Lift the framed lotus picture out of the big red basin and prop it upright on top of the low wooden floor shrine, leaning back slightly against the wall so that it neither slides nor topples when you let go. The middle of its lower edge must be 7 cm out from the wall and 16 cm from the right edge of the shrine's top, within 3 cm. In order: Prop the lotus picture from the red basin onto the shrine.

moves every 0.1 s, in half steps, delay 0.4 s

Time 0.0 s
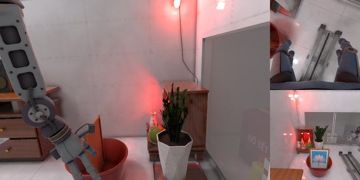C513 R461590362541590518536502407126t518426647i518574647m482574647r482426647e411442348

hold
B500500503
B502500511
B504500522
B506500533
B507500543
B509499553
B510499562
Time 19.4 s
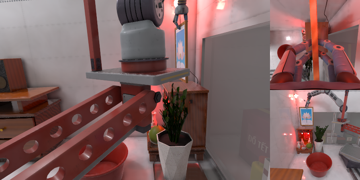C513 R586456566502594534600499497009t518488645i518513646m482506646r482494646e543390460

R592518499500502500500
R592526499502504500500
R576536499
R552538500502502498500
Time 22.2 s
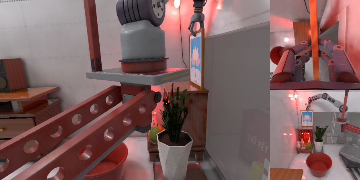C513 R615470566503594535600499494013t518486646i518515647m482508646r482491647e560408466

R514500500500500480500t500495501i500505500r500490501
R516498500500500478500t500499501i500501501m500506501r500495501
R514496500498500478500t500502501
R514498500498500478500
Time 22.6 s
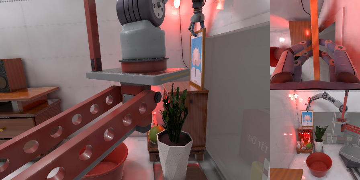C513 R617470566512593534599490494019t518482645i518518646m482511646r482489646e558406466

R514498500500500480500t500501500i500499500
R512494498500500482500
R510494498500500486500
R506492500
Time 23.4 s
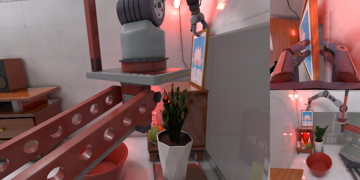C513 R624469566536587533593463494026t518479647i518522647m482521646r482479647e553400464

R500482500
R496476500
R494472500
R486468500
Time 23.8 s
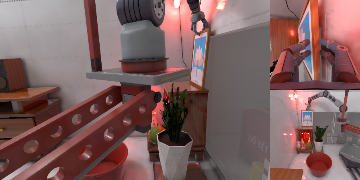C513 R625466566537587533592462494027t518479647i518522647m482521646r482479647e553400464

R482472502
R486482502
R496496500498500500500
hold
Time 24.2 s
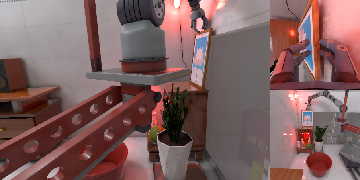C513 R624461566537587533592462494027t518479647i518522647m482521647r482479647e552399464

hold
hold
hold
hold
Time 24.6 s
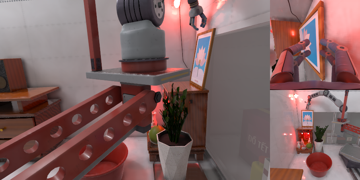C513 R622457566537587533593462494027t518479647i518522647m482521647r482479647e551397463

R502502502
hold
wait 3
R476488496500500504500t500497500i500503500m500504500r500497500
R452478490500500508500t500493500i500506500m500507500r500493500
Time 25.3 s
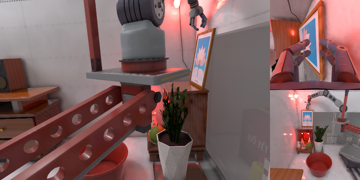C513 R622458566537587533592462495027t518479647i518522647m482521647r482479647e551398464

R434468484502500510500t500490500i500510500m500510500r500490500
R428470481500500512500t500489500i500511500m500511500r500489500
R422468475500500512500t500489500i500512500m500511500r500488500
R422472473500500512500t500489500i500511500m500511500r500488500
R422474469500500510500t500489500i500512500m500512500r500488500
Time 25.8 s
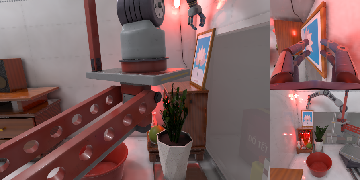C513 R617455565535588533593465495032t518476647i518524647m482524647r482476647e549395462

R424476471500500510500t500489500i500512500m500512500r500489500
R432478471500500508500t500489500i500512500m500512500r500489500
R442482474500500506500t500489500i500511500m500512500r500489500
R460488480t500491500i500510500m500510500r500490500
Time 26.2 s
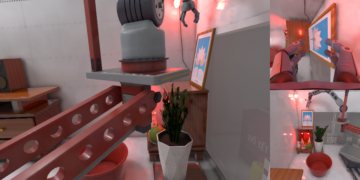C513 R602449560528590534596472494060t518462647i518537647m482537647r482462647e541385455

R476494488498500504500
R488498496
hold
hold
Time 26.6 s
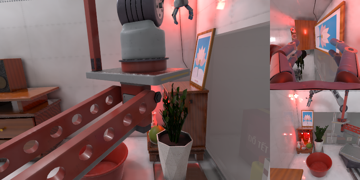C513 R587445554524591534597477494088t518447647i518552647m482552647r482449647e534377447

hold
hold
hold
hold
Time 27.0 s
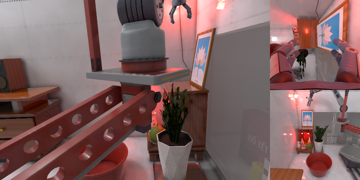C513 R584444553522592534598479494100t518442647i518558647m482558647r482443647e532375445

hold
hold
hold
hold
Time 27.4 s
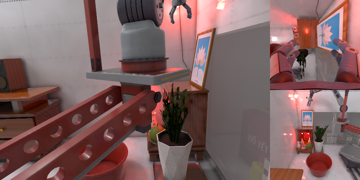C513 R584444553522592533598479494100t518442647i518558647m482558647r482443647e532375445

hold
hold
hold
hold
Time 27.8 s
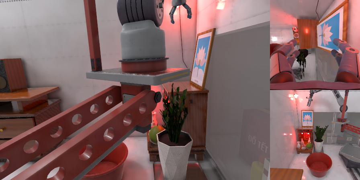C513 R584444553522592533598479494100t518442647i518558647m482558647r482443647e532375445

done
